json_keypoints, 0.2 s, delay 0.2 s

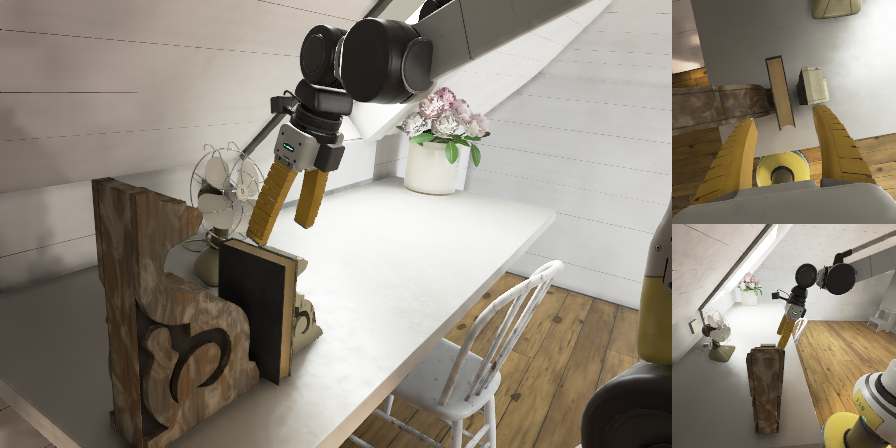R 530 -185 257, 30 -3 -95, -7 -100 1, 83. Camera 125 373 502, 46 -83 -32, -86 -51 8
{"arm": {"points": [494.2, -181.5, 371.0, 534.1, -134.0, 256.1, 526.8, -236.7, 257.3]}}

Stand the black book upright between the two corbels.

{"arm": {"points": [471.2, -180.6, 402.4, 512.1, -119.1, 287.3, 502.8, -249.7, 288.7]}}
